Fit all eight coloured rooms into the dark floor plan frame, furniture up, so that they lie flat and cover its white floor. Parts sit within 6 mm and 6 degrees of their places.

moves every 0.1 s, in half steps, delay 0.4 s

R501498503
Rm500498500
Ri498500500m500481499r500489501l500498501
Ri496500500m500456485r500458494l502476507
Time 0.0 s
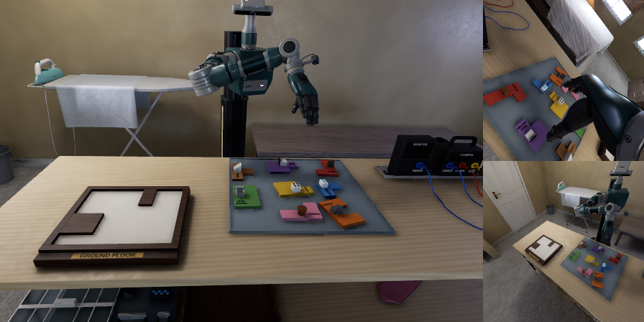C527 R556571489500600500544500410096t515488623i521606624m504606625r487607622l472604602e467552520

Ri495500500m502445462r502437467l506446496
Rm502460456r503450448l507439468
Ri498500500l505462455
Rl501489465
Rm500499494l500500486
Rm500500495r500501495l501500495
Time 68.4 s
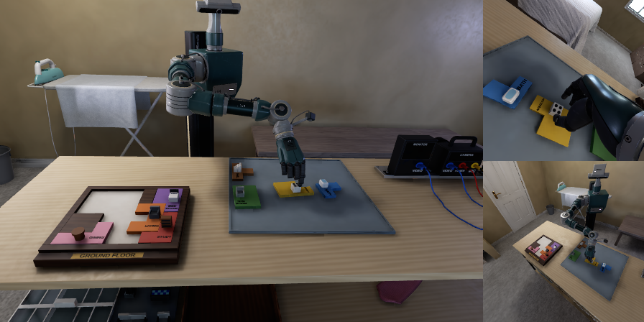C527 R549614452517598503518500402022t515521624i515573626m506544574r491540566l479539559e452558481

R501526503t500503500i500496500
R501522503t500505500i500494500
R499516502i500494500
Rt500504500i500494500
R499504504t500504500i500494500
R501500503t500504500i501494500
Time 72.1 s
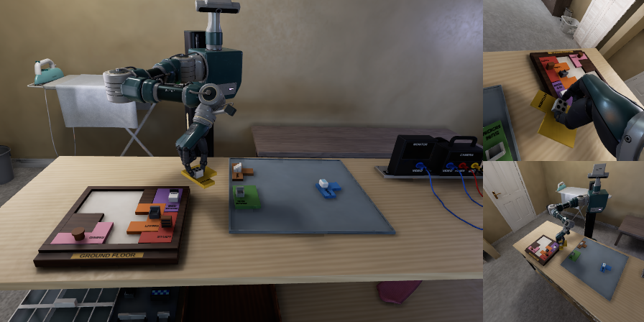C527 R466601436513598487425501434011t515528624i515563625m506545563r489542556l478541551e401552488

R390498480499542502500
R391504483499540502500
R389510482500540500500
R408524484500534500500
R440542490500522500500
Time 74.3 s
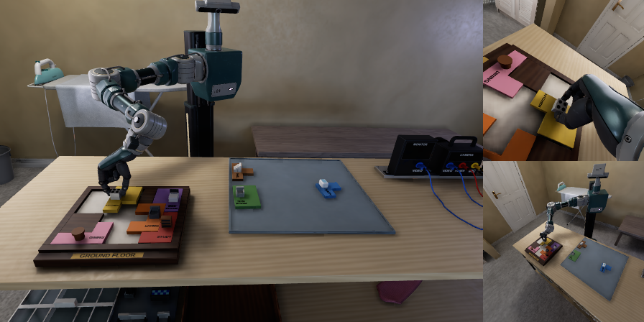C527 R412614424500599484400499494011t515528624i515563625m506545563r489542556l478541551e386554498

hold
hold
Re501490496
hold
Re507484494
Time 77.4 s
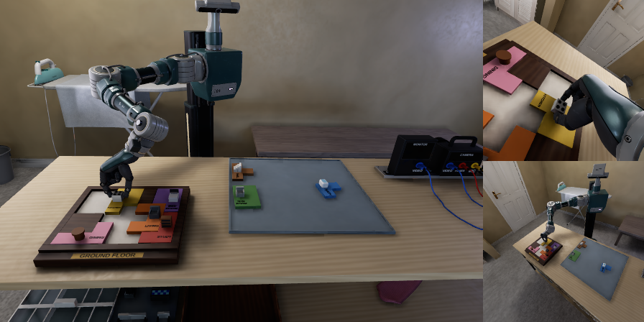C527 R412615426500599485400499494018t516523625i515568626m506545563r489542556l478541552e386552497

R608488532504496500500m500500502r500500502l500500502
R610494533504496501500m500500502r500500502e557498462
R609498535504496500500m500500502r500500502e562496461
R609498535504498500500m500500501l501500501
R607500534504498500500r500499501
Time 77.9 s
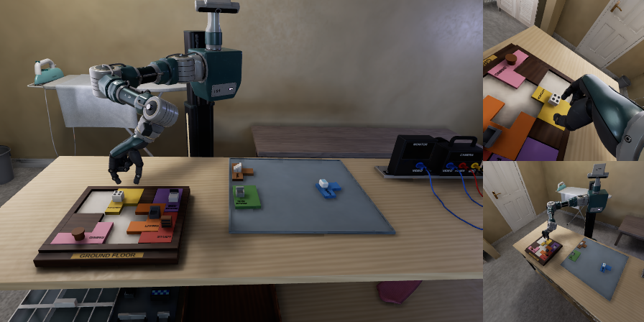C527 R423605429501599486400500493020t515523625i515571626m506544572r490541563l478539558e389551495

R607498534504496500500
R609500535504496500500
R609498535504496500500
R609498535504498500500
R607498534504496500500e594466484
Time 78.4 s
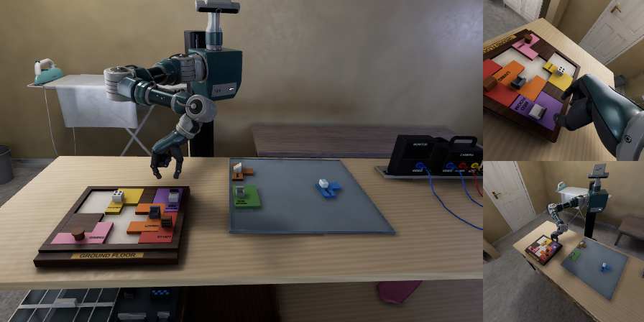C527 R450605437500599489400499490020t515523625i515571626m506544574r490541565l479539560e405551486

R609500535506496500500e602458489
R610498533504496500500e606452497
R609500535504498500500e609456505
R607500534504496500500e610456514
R607498534504496500500e616460522
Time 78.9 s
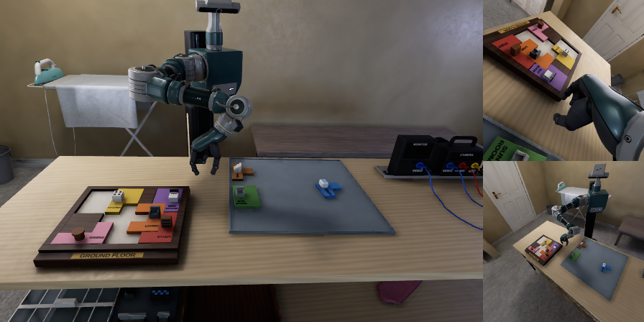C527 R477605445500600493401499487020t515523625i515571626m506544574r490540566l479539560e427547480

R605498533504496500500e610478526
R596498530504498500500
R580500526
R559500520503498499500
R541498515
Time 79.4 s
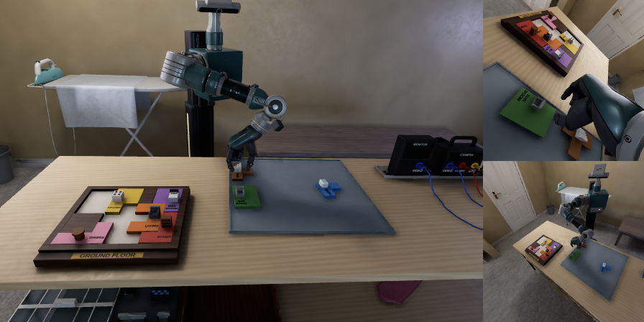C527 R504605453500600497401500484020t515523625i515571626m506544574r490540566l479539560e454536482

R522498510
hold
hold
hold
B502503500
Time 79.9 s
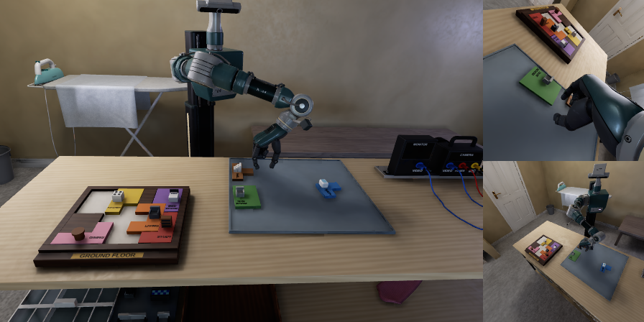C527 R523605458500600500402500483020t515523625i515571626m506544574r490540566l479539560e472537488

R501498503 B508511500
B517523500
B526536500
B532546501
B537552501
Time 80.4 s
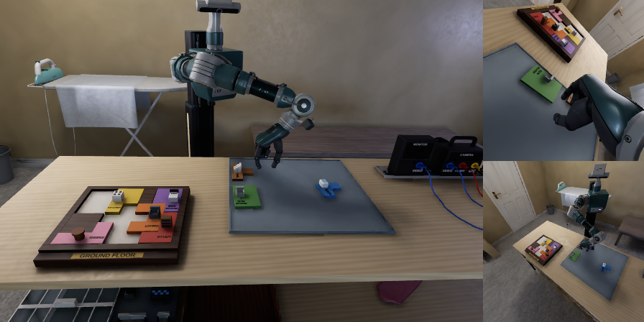C527 R524605458501600500402501482020t515523625i515571626m506544574r490540566l479539560e473537488

B538554501
B537552500
B534547500
B528539500
B521529500
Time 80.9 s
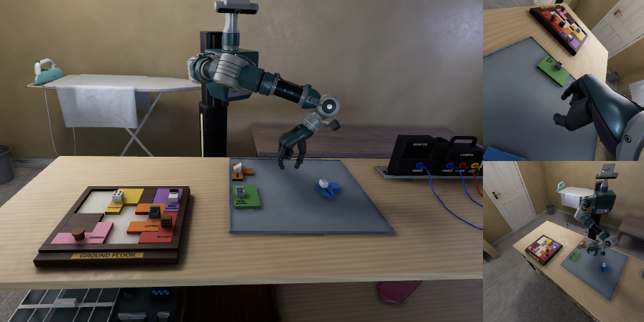C527 R546605459500600500402500482020t515523625i515571626m506544574r490540566l479539560e496538489

B512517500
hold
hold
hold
hold
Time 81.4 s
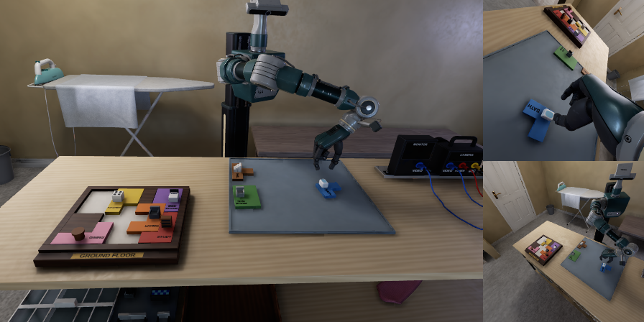C527 R574605460500600500402500482020t515523625i515571626m506544574r490540566l479539560e522537490

hold
hold
hold
hold
hold
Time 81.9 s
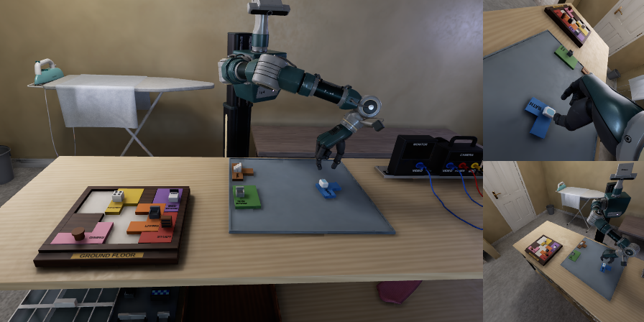C527 R574604460501600500402501482020t515523625i515571626m506544574r490540566l479539560e524537490

R499512504
R498524506
R497534507
R498532506500498500500
R498534506
